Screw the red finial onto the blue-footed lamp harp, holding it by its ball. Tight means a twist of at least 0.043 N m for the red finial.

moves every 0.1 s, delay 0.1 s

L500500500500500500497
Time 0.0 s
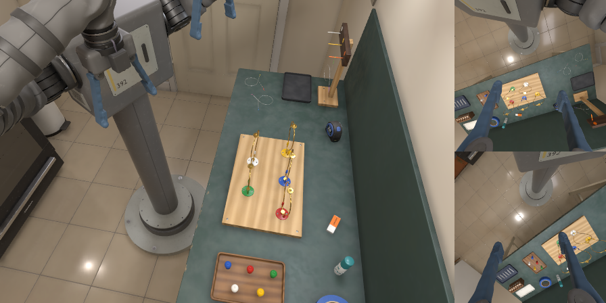C552 R444617368500600500563500578124e393582309 L491600429500600500563500578124e531569494

L501504494
L503511486499500499491
L505520474498500498500
L507528463497500496485
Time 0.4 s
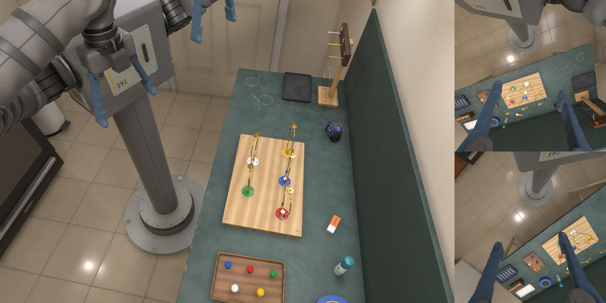C552 R444617368500600500563500578124e393582309 L492602426501600499563500578117e532569492

L508534455497500496500
L509538451496500496493
L509539449496500496500
L510539448495500495494
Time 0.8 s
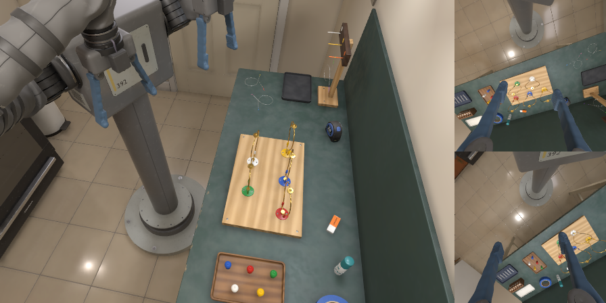C552 R444617368500600500563500578124e393582309 L495614411505600496563500578102e534574482

L510539448495500495500
L510539448495500495493
L510539448495500495500
L510539447495500495494e499523462
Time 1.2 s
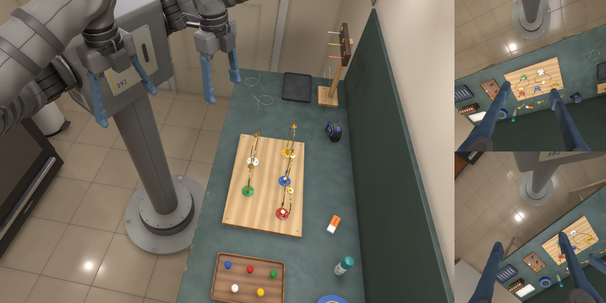C552 R444617368500600500563500578124e393582309 L499627393511599492562499578089e535579469

L510540447495500495500
L510540448495500495493
L510540448495500495500
L509539448495500495494
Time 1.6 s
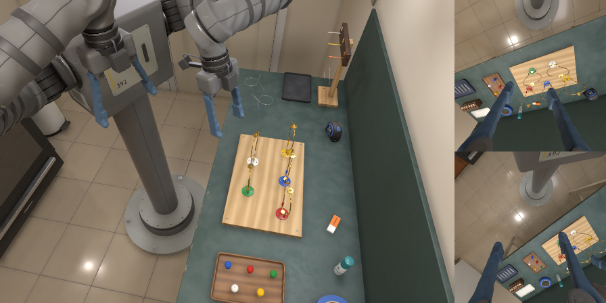C552 R444617368500600500563500578124e393582309 L503641375516598488562499578076e535587455

L510539448495500495500
L510539448495500495493
L510539448495500495500
L510539447495500495494e486530466
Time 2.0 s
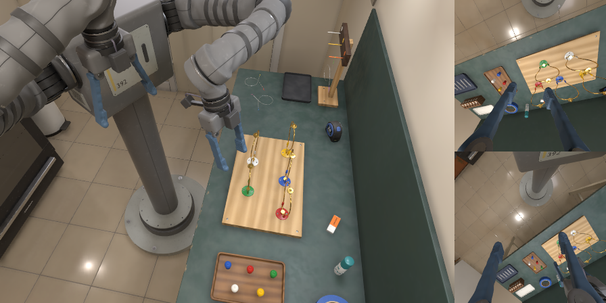C552 R444617368500600500563500578124e393582309 L506655357522596484562499578063e531594443

L510539447495500495500
L510540447495500495493
L511540448495500495500
L511539448494500495494
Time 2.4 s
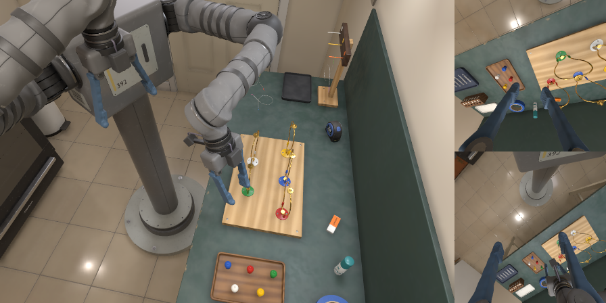C552 R444617368500600500563500578124e393582309 L509667341526595480562499579050e526604430

L511540448494500494500
L510540448494500494494
L510541449495500494500
L511542451495500495497
